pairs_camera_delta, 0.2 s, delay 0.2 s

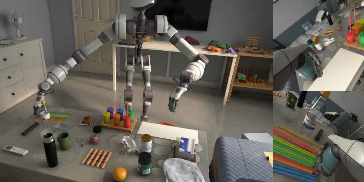R -823 209 1800, -4 94 34, -20 33 -92, 0, tips 24 44 133, 27 72 135, 8 54 93. L 275 129 1556, -3 91 41, 60 -31 74, 21, tips 21 -37 153, 30 -79 155, 6 -79 155. Camera 967, 3 -91 -41

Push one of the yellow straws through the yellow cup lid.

R: position x=+21 y=+1 z=-2 grip=+1 thumb thumb_x=+0 thumb_y=+0 thumb_z=+0 index index_x=+0 index_y=+0 index_z=+0 middle middle_x=+0 middle_y=+1 middle_z=+0 | L: position x=+0 y=+0 z=+0 grip=+1 thumb thumb_x=+0 thumb_y=+0 thumb_z=+0 index index_x=+0 index_y=+0 index_z=+0 middle middle_x=+0 middle_y=+0 middle_z=+0
